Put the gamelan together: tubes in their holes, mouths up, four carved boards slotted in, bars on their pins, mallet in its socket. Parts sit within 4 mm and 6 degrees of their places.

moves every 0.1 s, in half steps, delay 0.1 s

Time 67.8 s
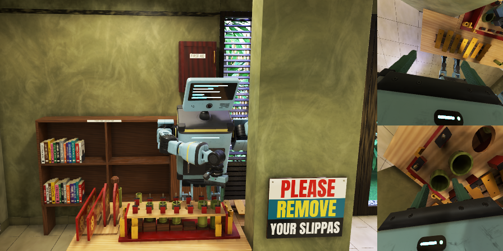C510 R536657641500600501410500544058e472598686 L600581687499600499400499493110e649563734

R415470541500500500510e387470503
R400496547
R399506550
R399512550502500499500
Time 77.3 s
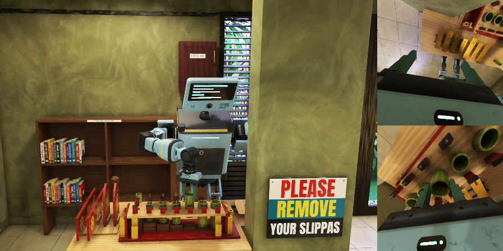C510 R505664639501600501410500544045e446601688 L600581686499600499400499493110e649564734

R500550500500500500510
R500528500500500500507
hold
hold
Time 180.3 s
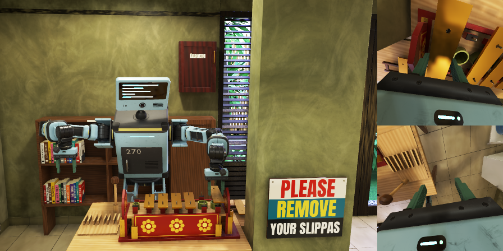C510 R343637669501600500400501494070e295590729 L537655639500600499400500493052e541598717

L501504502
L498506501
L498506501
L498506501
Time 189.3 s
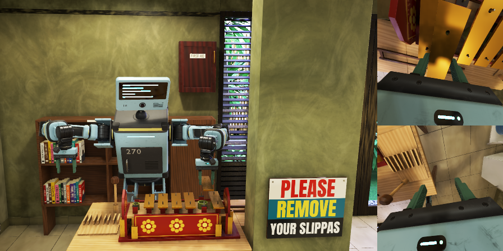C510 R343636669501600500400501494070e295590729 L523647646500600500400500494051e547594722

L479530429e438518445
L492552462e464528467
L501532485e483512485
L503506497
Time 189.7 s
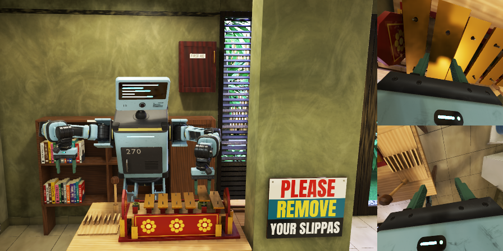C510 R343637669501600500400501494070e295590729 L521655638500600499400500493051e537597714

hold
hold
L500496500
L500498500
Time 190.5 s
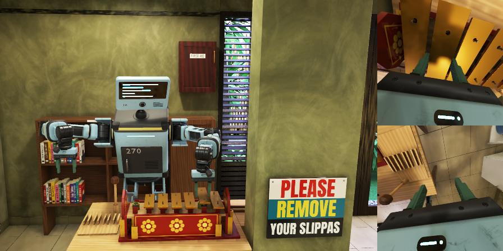C510 R343637669501600500400501494070e295589729 L521657638500600499400500493051e538598714

L500506500
L498506501
L499506503
L501506502
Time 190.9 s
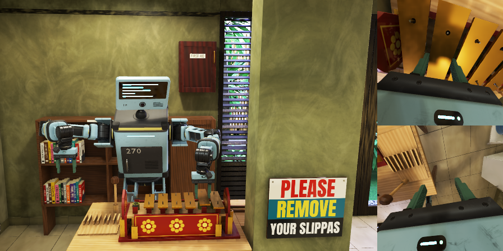C510 R343637669501600500400501494070e295589729 L521659638500600499400500493051e538599714

L500506500
L500506500
L498504501
L500504500
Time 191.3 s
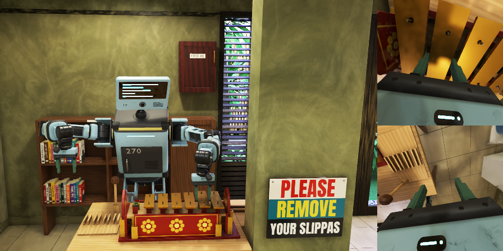C510 R343637669501600501400501494070e295589729 L521662638500600499400500493051e538601714

L500504500
L500502500
hold
hold
L500496500
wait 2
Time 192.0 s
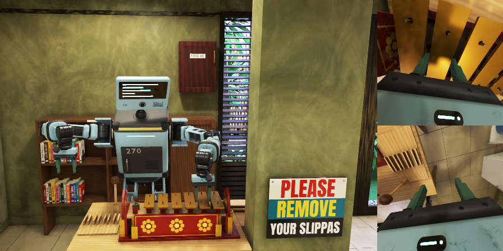C510 R343637669501600500400501494070e295590729 L521662638500600499400500493051e537601714

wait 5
L500500500500500500510
L500500500500500500505
hold
hold
L501494502
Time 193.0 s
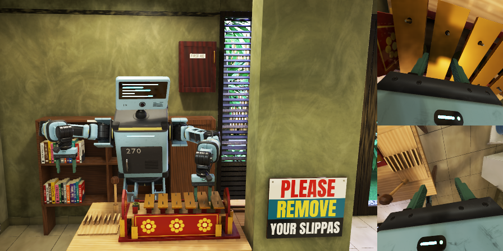C510 R343637669501600500400501494070e295589729 L521662638500600499400500493056e537601714

L499470503
L502446512498500501500
L511446541496500500500
L524464572493502498506
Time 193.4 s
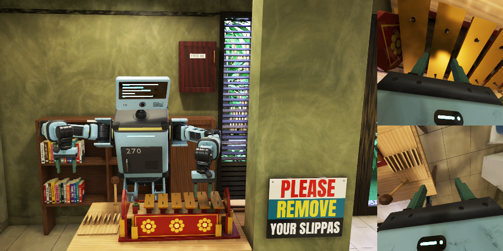C510 R343637669501600501400501494070e295589729 L522654642500600497400500493056e542597718

L531488591489502500500e588486590
L532508599489502500500
L531518602489502500500
L531524602490504502500
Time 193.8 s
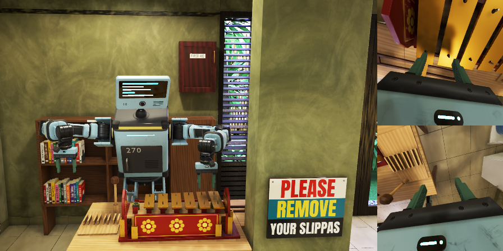C510 R343637669501600501400501494070e295589729 L529654663501599489400501495062e560597739

L530518600490504502500
L530520600489502500500
L530522600489502500500
L529528598489502500500
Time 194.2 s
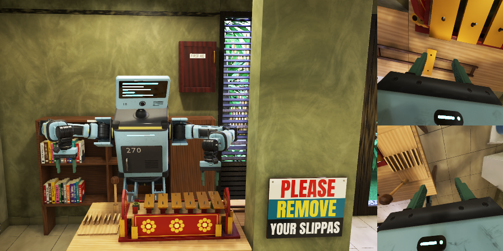C510 R343637669501600501400501494070e295589729 L535658682501598481400500496062e571601763

L525548582492502501500
L519572566494502500500
L510592537
L504600511
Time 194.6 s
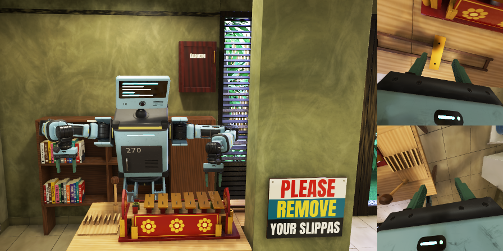C510 R343637670501600500400501494070e295589729 L540670698501597475400500498062e573604780

L500594500
L500576500
L500542500
hold
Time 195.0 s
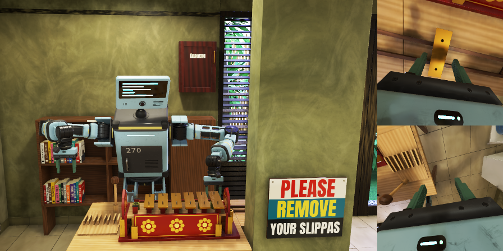C510 R343637669501600500400501494070e295589729 L540688698501597475400500498062e573606775

L500500500
hold
Re499512498 L500502500e502512506
L500518500
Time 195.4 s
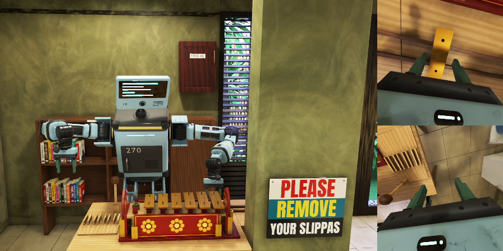C510 R343637669501600500400501494070e295589729 L540689698501597475400500498062e573607775

L501536502
L501542497
L502544499
L500528500
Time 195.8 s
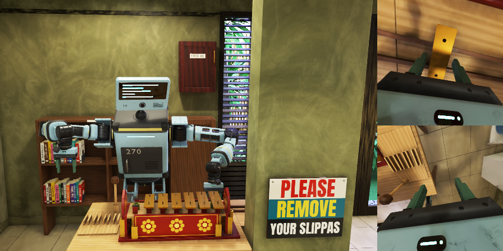C510 R343637669501600500400501494070e295590729 L540697698501597475400500498062e573610772

hold
hold
L498498501500500500472
hold
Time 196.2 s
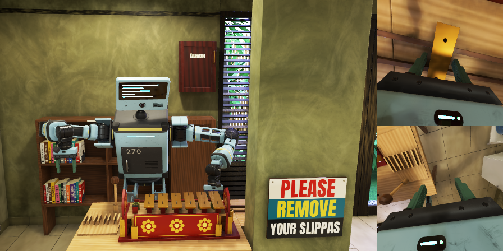C510 R343637669501600500400501494070e295590729 L540699698501597475400500498049e573610772

L500500500
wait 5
L502502499
hold
hold
L502470499
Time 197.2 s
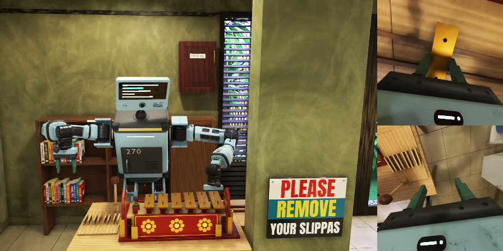C510 R343637669501600500400501494070e295590729 L540698698501597476400500498046e573610772

L502438499
L499406498
L497388499
L497382499
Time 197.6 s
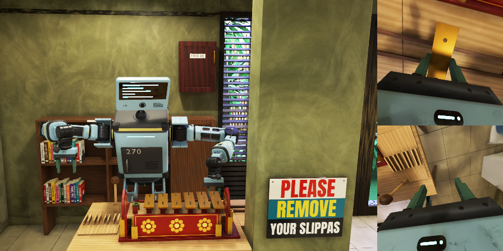C510 R343637669501600500400501494070e295590729 L540681698501597475400500498046e573607778

L494386496
L473400480
L448418464
L425448450e493490415
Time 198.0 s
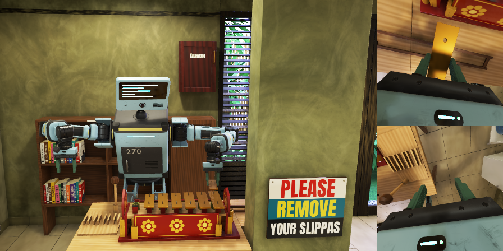C510 R343637670501600500400501494070e295590729 L535660695500597475400500498046e573605775

L413470441500498500500e484488397
L410482438
L408486439498498501500
L406486440
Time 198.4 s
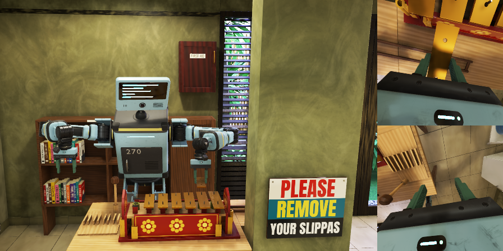C510 R343637669501600500400501494070e295590729 L515656682501597475400500496046e568603752

L406486440
L408488439e440488401
L408488439500498500500e434486406
L406486440e430488413
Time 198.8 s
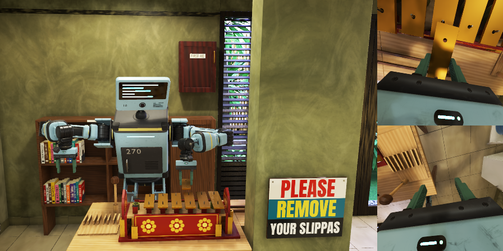C510 R343637669501600500400501494070e295590729 L492653667501597476400500495046e555601730

L409486441e424492420
L409484441e421492428
L408486439498498501500e414492432
L408488439e407494437
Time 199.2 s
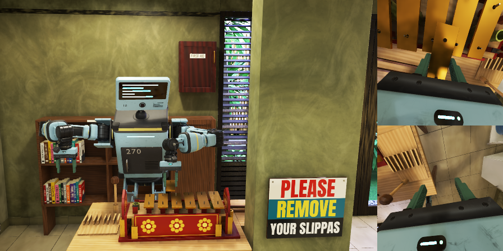C510 R343637669501600500400501494070e295590729 L475651656501597476400500495046e537599714

L408486439e406494446
L409486441e400496451
L409486441498498501500e394494457
L408490439e391496467
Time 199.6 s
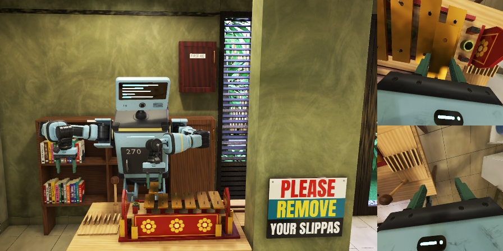C510 R343637669501600500400501494070e295590729 L452649641501597476400500493046e515598703

L413500441e389502474
L433524455e410514483
L457540472
L482528486
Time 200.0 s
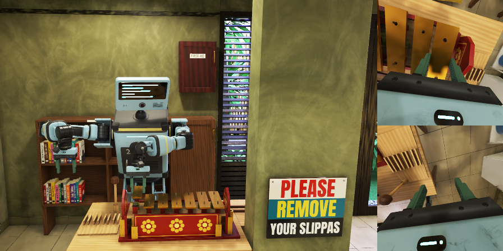C510 R343637669501600500400501494070e295590729 L438655633501597476400499493046e495601699

hold
hold
hold
hold
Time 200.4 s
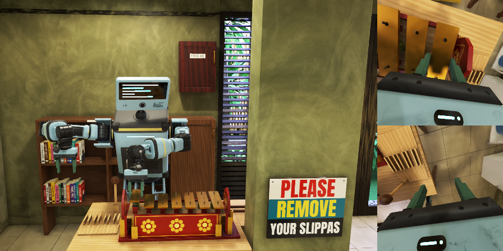C510 R343637669501600500400501494070e295590729 L439655633501597475400499493046e494602699

hold
L500500500
L500502500500498500500
L500504500
L500506500
L501508502
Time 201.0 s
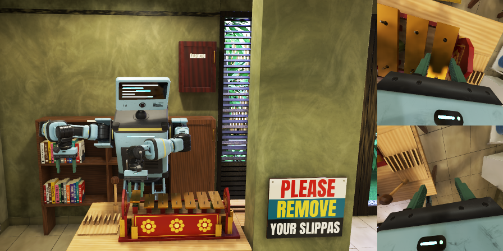C510 R343637669501600500400501494070e295590729 L439656632501597475400499492046e494603699

L501508502
L500508500
L500508500
L500508500
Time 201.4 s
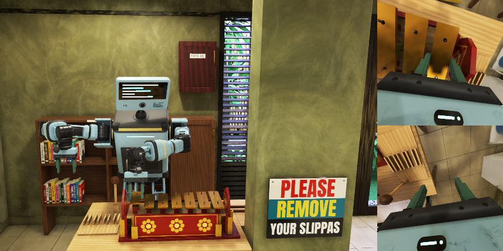C510 R343637669501600500400501494070e295590729 L439659632501597475400499492046e494604699

L501506502
L501506502
L500506500
L500508500
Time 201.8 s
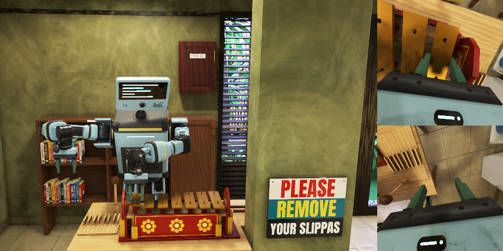C510 R343637669501600500400501494070e295590729 L439661633501597475400499492046e494605699

L498508501
L498506501
hold
hold
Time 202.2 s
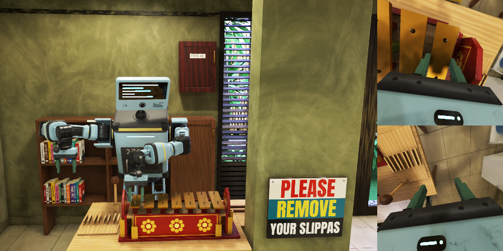C510 R343637669501600500400501494070e295590729 L439662632501597475400499492046e494606699

hold
L500498500
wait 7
L500500500500500500510
L500500500500500500505
hold
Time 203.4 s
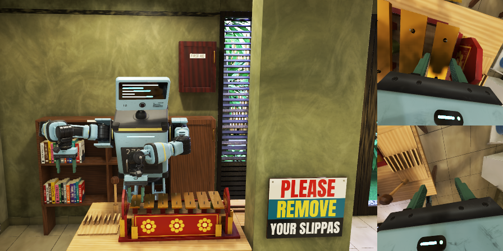C510 R343637669501600500400501494070e295590729 L439662632501597475400499492051e494606699

hold
L500496500
L500476500
L500452500
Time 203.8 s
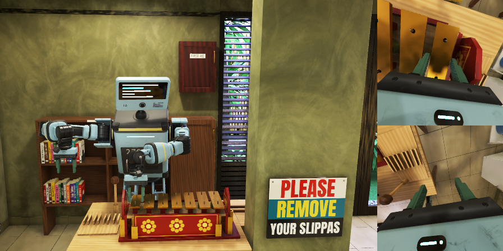C510 R343637669501600500400501494070e295590729 L439660632501597475400499492051e494605699

L501420502
L496400506
L481404524504500499500e491444505
L464426550508500499500
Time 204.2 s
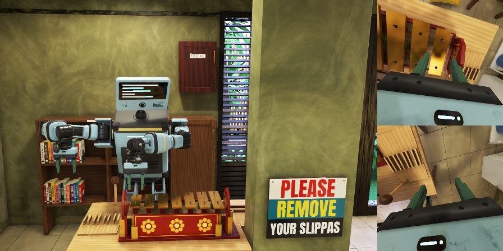C510 R343637669501600500400501494070e295590729 L437641635501597476400499493051e493595699

L447464574511500500500
L435494587511500500513
L433508592513500501500
L433512594513500501500e474500499
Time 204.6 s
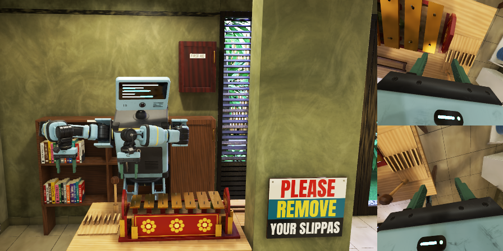C510 R343637669501600501400501494070e295590729 L423638655501599485400500493064e490593700

L433512594513500501500
L431512595513500501500
L433514592513500501500
L436512589513500501500
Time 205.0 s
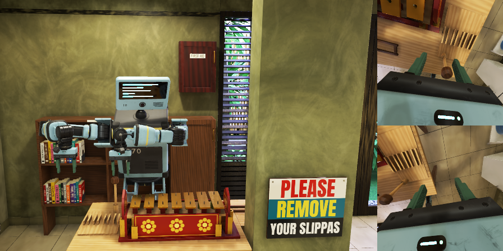C510 R343637669501600501400501494070e295590729 L410640673500600494400500493064e483595700

L450508571511500500500
L466506550509500501500e475498503
L481502524e485496501
L494500507
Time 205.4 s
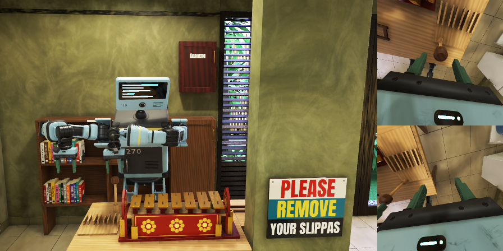C510 R343637669501600501400501494070e295590729 L402642685500600500400500493064e477595700

hold
hold
L502516499
L502534499
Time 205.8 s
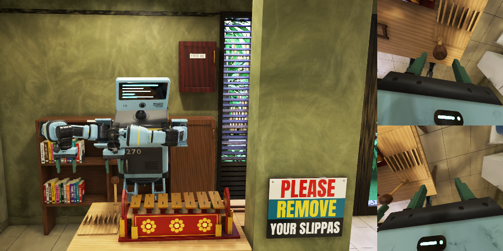C510 R343637669501600500400501494070e295590729 L402644685500600500400500492064e477596700

L500546500
L500548500
L500546500
L500538500
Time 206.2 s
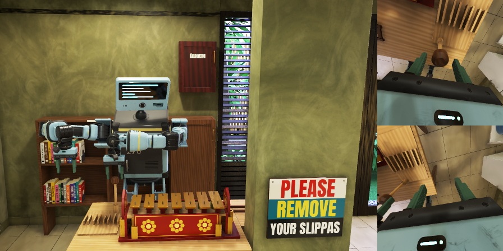C510 R343637669501600500400501494070e295590729 L402653684500600500400500492064e477602700

L500522500
hold
hold
L500500500500502500466
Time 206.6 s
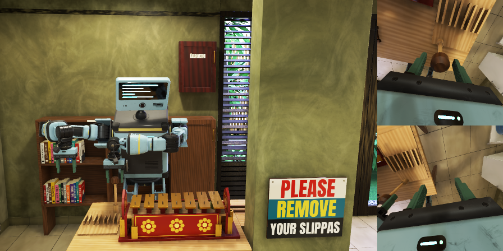C510 R343637669501600500400501494070e295590729 L402655684500600500400500492064e477604700

hold
hold
hold
hold
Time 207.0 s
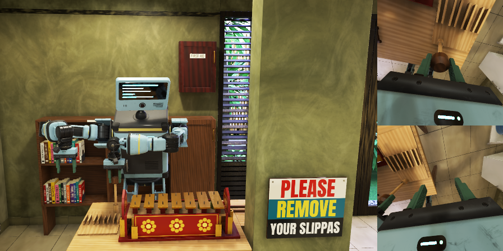C510 R343637669501600500400501494070e295590729 L402655684500600500400500493041e477604700

hold
L500468500
L502436499500498500500e501460502
L510410498498496501500
L524404495500494500500
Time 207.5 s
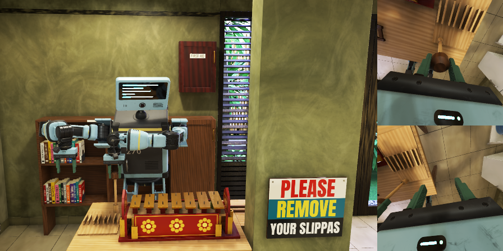C510 R343637669501600500400501494070e295590729 L403641684499600499400499491041e478597700

L554420490500486500500
L583444483500478500500
L602464482502474499500e591480502
L607474483502474499500
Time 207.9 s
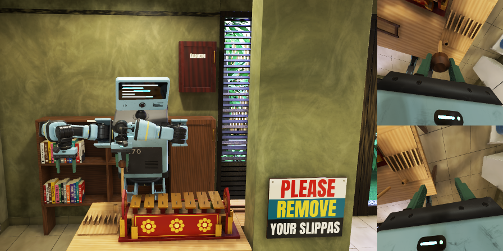C510 R343637669501600500400501494070e295590729 L419630681499600499403499478041e492590700

L607478483499474498500
L608480480499472498500e593480520
L608480480500472500500e592472527
L608478480500472500500e588478533
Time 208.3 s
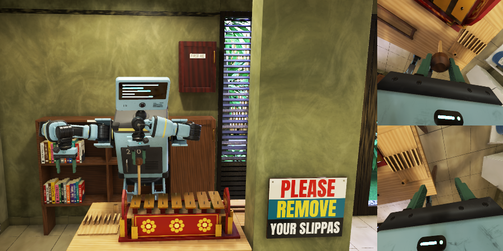C510 R343637669501600500400501494070e295590729 L445625677499600499410499456041e513587704

L607478483502474499500e579490532
L607480483502472499500e576494535
L606480481500472500500
L608478480499472498500
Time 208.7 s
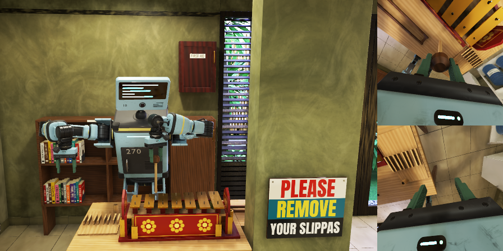C510 R343637669501600500400501494070e295590729 L468620672499600499421499438041e530585712

L608480480499474498500e557482542
L606478481500474500500e555476548
L606478481500472500500e549486543
L608478480500472500500
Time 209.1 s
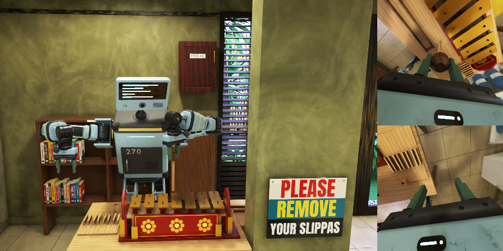C510 R343637669501600500400501494070e295590729 L489616669500600499434499425041e542582721

L608478480499472498500
L606480481499472498500
L607478483500472500500e524488529
L607478483500474500500e520482531
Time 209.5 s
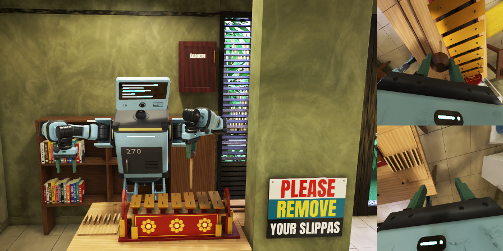C510 R343637669501600500400501494070e295590729 L512612664500600499451499413041e549582728

L608478480499472498500e513484523
L608478480499472498500
L606480481499474498500
L608480480499474498500
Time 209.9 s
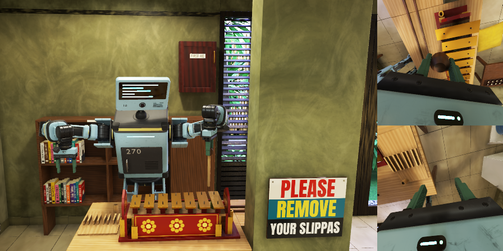C510 R343637669501600500400501494070e295590729 L539607660500600499472499404041e551579731

L608488480499472498500
L602504480499474498500
L574542487499480498500e502514495
L541582491500488500500e517530511
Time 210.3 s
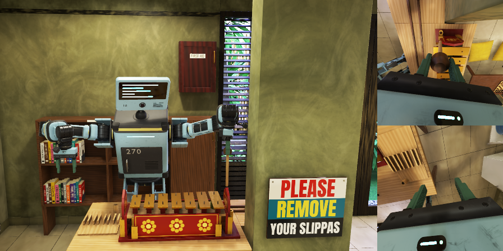C510 R343637669501600500400501494070e295590729 L556609657500600499488499401041e550580729

L518604495
L506608498
L500596500
L498576501
